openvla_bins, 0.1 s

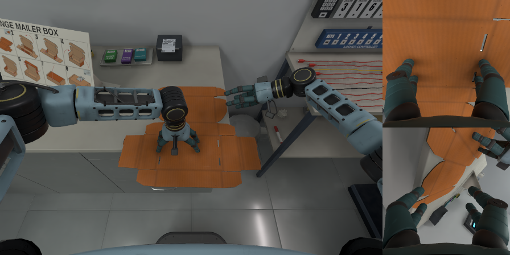R 155 -100 679, -84 16 52, -53 -1 -85, 80, tips 19 -48 131, 19 48 131, -19 48 131, -19 -48 131. L -46 61 651, 0 54 84, -100 0 0, 112, tips 19 67 131, 19 -67 131, -19 -67 131, -19 67 131. Base. Head 0 56. Camera 1486, 0 -55 -83

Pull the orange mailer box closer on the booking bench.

128 128 128 128 128 128 182 128 128 128 128 128 128 128 128 128 128 128 128 128 128 128 128 128 128 236 128 128 128 128 129 128 128 128 128 128 127 128 128 128 128 128 128
